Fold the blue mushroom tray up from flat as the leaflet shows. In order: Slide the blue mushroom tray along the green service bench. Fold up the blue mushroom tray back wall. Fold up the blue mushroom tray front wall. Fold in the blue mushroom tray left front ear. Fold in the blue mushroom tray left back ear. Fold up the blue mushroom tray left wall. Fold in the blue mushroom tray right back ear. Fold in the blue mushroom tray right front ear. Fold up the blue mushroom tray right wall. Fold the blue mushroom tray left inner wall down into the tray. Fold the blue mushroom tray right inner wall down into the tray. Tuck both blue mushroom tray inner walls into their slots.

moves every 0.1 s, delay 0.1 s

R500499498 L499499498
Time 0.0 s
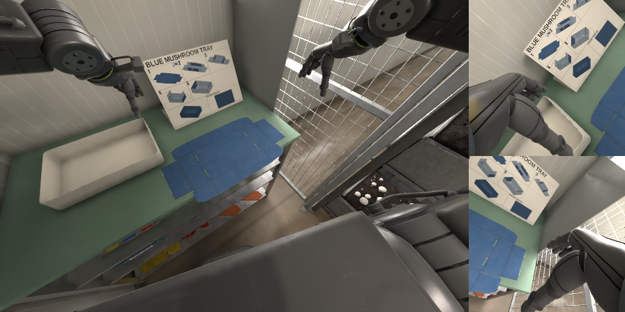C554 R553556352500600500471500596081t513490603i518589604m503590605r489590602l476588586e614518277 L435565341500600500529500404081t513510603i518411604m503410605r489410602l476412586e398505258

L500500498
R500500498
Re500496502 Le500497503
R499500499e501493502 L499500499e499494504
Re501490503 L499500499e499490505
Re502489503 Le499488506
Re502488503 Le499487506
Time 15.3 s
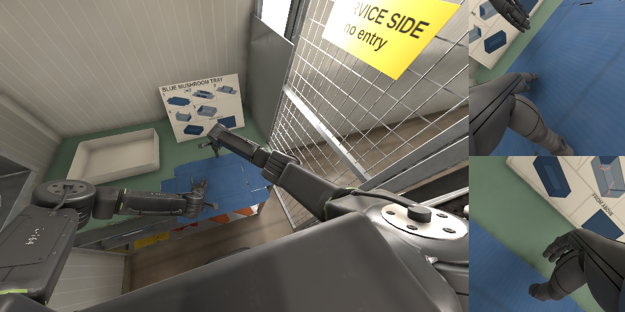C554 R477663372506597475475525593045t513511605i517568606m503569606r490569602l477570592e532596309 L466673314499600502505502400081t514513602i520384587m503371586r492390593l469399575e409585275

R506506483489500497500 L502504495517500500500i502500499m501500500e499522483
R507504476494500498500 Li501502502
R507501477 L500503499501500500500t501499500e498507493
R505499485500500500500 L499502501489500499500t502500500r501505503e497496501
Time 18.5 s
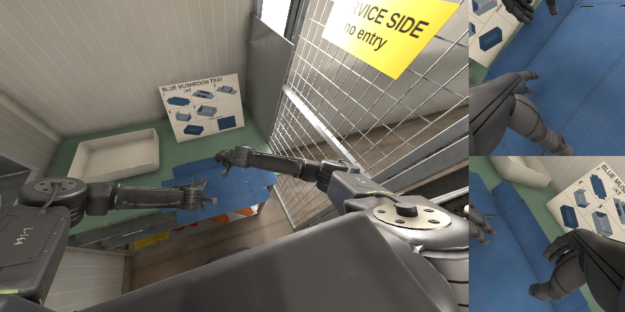C554 R487654347496600505433493574045t513511605i517568605m503568605r489568602l477570592e575600302 L466669314500599486505486401081t514512603i522385588m504371585r492394596l469399575e406580276

hold
R501509495497490497500 L501487495499499500500t499495502i498511509m499515512r498516506l503505505
R502518490495481494500 L502477490t499490502i496539518m499547520r498524506l508519514
R503530489494478493500 L508479482507505500500t499486501i496541516m500548517r498524505l507521515
R502538491496482495500 L515490476516513500500t499488500r499515501e493508490
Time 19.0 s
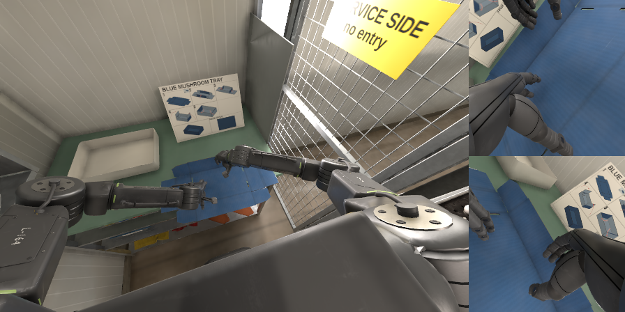C554 R487657346499600502425498566045t513511605i517568605m503568605r490568602l477570592e574598304 L466665313501599486505486401081t513505605i519409602m503401603r490413602l474410584e405578276

R501539494497489497500 L520498473525519499500t500492500i499516501m500513500r500512500e495518485
R500535497499495499500 L523500474528522497500i500512500m500510500r500512500l501506502e493526477
R500528498500499500500 L523498475530523495500t500497499i500511500m500512500r500512500l501509502e492531470
R500522498 L523497476530523494500t500494499i500505500m500512500r500511500l500513501e490531466
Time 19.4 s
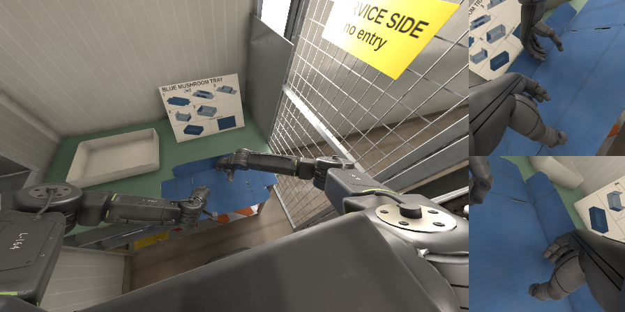C554 R488668344502600498418503557045t513511605i517568605m503568605r490568602l477570592e572599304 L471663307500600506490506401054t513494605i517432605m503424605r490428602l477422590e403583272

R501514499 L522496475530522492500t500491500i500503500m500511500r500505500l500512500e488531460
R502513498 L522496474529522490500t500490500m500505500r500504500l500504500e490529459
Ri501502501m500502501 L520498474530522487500t500496500m500504500l500503500
L517503474529521486500t500496500i500501500e495528459
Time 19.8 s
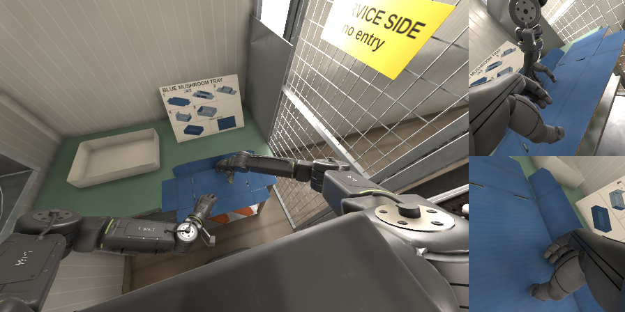C554 R487671346501600500418501557043t512511604i517567605m503567605r490568602l477570592e570601305 L478662302512593536469538413036t513486605i518438605m504437605r489437602l477435592e400593263

Ri501503501m500503501 L510519480523514488500t500497499i500503499e504529466
L503534488t501488498i500507499m500504499e512528477
Ri501504501 L497537499t500499500i500499500m499500500e515520490
Rm500504501 L494531507m500499500e513512499
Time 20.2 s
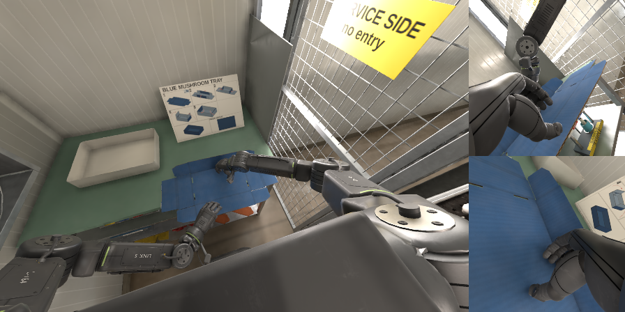C554 R487671346500600500418500557043t512510604i517566605m503566605r490568602l477570592e570601305 L483667296532577556462564433023t513478604i518443605m504441605r489439602l477437592e402603252

Ri501505501 L493520513i500496501
Rm500505501 L493510515i500499500
Rm500505502 L494497511499499501500
Ri501506501 L496484506497499502500
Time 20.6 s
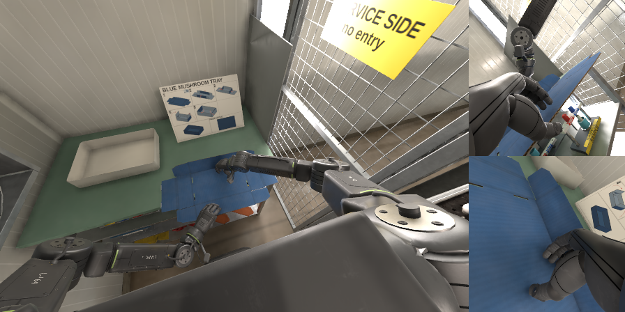C554 R487671346500600500418500557044t512511604i517566605m503567605r490568602l477570592e570601305 L481673299533576556462565434030t513482605i518439605m504439605r489439602l477437592e403604252

Rm500505502 L497471508491499506500
L497462515483500509500e478467517
L496458530477500513500e481453536
Ri501506501m500505502 L493461543472501515500t497495499e491440554
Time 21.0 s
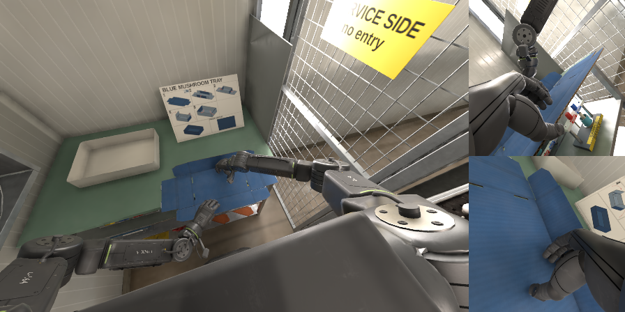C554 R487671346500600500418500557043t513511604i517567605m503568605r490568602l477570592e570601305 L480667301528582551460558429034t515486605i518440605m504439605r489439602l477437592e399599254

L491474554470502517500t496492499e506434566
Rt500498500i502506501 L489490561471502516500t495490498e522434569
L487509561475500514500t494489498
L488519554482497510500t494489498
